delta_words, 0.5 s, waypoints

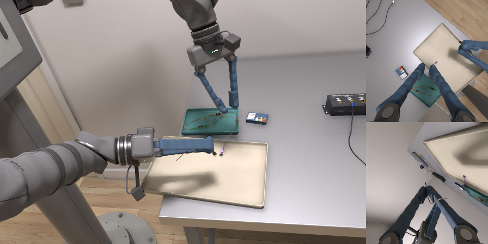R -12 425 448, 98 18 12, -22 77 60, 1. L 48 402 558, 19 95 -23, -93 10 -36, 13. Camera 548, -10 61 78, 99 15 0

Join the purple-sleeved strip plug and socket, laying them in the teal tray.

R left 35 up 16 near 21 tipnear 28 ccw 24 tipright 2 close 1 L right 1 down 14 away 31 tipaway 8 cw 22 tipleft 3
